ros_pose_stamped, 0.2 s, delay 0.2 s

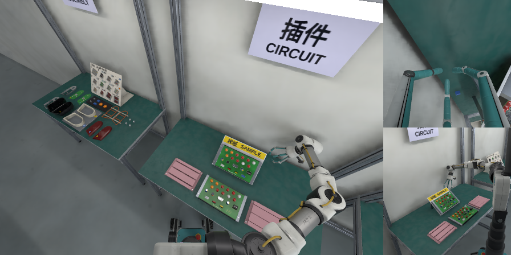R 577 -599 812, 21 37 -91, -22 92 33, 29, tips 0 -21 200, 18 10 200, -18 10 199. Base. Camera 75 -12 1881, 58 1 -81, 0 -100 -1
pose: {position: {x: 0.5771, y: -0.5992, z: 0.8123}, orientation: {x: -0.089, y: 0.972, z: 0.179, w: 0.123}}
gripper: {position: 0.0288}
thumb: {thumb_x: 0.0000, thumb_y: -0.0205, thumb_z: 0.1995}
index: {index_x: 0.0182, index_y: 0.0103, index_z: 0.1998}
middle: {middle_x: -0.0182, middle_y: 0.0104, middle_z: 0.1994}
base: {forward: 0.0000, left: 0.0000, turn_left: 0.000}

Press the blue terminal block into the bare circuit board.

pose: {position: {x: 0.5898, y: -0.5794, z: 0.8056}, orientation: {x: -0.086, y: 0.972, z: 0.178, w: 0.128}}
gripper: {position: 0.0285}
thumb: {thumb_x: 0.0000, thumb_y: -0.0206, thumb_z: 0.1995}
index: {index_x: 0.0177, index_y: 0.0102, index_z: 0.1998}
middle: {middle_x: -0.0175, middle_y: 0.0102, middle_z: 0.1993}
